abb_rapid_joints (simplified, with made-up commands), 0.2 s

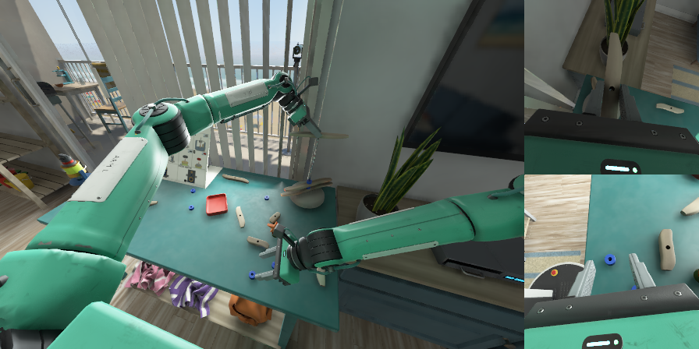R joints 98 19 -122 123 -119 16 22, 399 102 67, -9 72 -69, 99 13 0, 52. L joints 103 20 -94 57 -46 65 -52, 795 11 330, 8 -71 -70, -99 -12 1, 24. Torso joints 553. Base. Head 17 36. Camera 166 26 599, 76 24 -61, 29 -96 -1
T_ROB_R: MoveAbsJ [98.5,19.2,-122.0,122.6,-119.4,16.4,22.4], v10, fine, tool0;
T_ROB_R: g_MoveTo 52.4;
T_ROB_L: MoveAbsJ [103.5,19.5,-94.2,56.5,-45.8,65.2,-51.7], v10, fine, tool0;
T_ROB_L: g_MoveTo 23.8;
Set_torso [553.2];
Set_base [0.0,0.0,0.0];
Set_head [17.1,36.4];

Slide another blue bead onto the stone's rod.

T_ROB_R: MoveAbsJ [98.4,19.1,-122.0,122.6,-119.4,16.3,22.4], v10, fine, tool0;
T_ROB_R: g_MoveTo 52.9;
T_ROB_L: MoveAbsJ [103.1,19.6,-94.3,57.0,-46.0,64.9,-51.7], v30, fine, tool0;
T_ROB_L: g_MoveTo 0.0;
Set_base [0.0,-0.1,0.0];
